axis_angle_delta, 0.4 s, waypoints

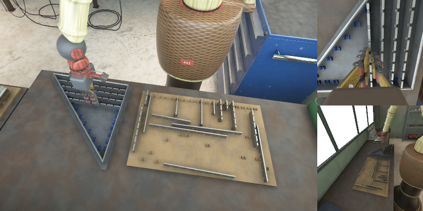R 468 -341 51, 0 0 -100, -100 -9 0, 4. Camera 856 15 714, -55 -11 -83, -26 97 4

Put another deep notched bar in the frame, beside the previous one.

position: 0.0 0.1 0.1; rotation: 0.96 0.15 -0.24 0.1; gripper: 1.9
